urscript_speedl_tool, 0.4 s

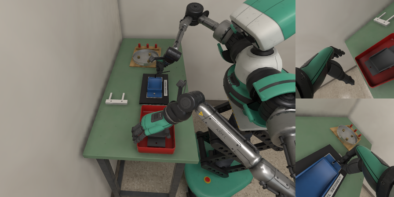R 61 624 846, -5 100 6, -27 -7 96, 0, tips 15 38 124, 23 53 126, 7 54 125, -10 43 56, -22 42 51. L 8 527 344, 0 100 0, 100 0 -8, 96, tips 15 10 124, 21 -102 125, 4 -104 125, -12 -104 121, -28 -102 104. Base. Camera 695, -1 71 71, 100 2 0

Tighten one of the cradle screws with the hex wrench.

speedl(in_tool([0.002, 0.007, -0.021, 0.01, 0.02, -0.22]), a=5) # right
rq_move(255) # right
set_thumb([0.000, 0.000, 0.000]) # right
set_index([0.000, 0.000, 0.000]) # right
set_middle([0.000, 0.000, 0.000]) # right
set_ring([0.000, 0.000, 0.000]) # right
set_little([0.000, 0.000, 0.000]) # right
speedl(in_tool([0.000, 0.000, 0.000, 0.00, 0.00, 0.00]), a=5) # left
rq_move(0) # left
set_thumb([0.000, 0.000, 0.000]) # left
set_index([0.000, 0.000, 0.000]) # left
set_middle([0.000, 0.000, 0.000]) # left
set_ring([0.000, 0.000, 0.000]) # left
set_little([0.000, 0.000, 0.000]) # left
set_base([0.000, 0.000, 0.000])
